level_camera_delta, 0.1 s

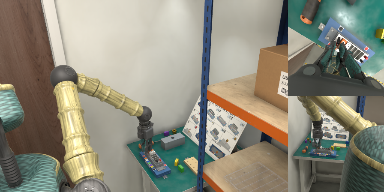R -35 920 1233, 1 100 0, 69 -1 -72, 13. Camera 1009, -2 43 90, 100 6 0

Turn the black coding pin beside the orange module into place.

R496500496
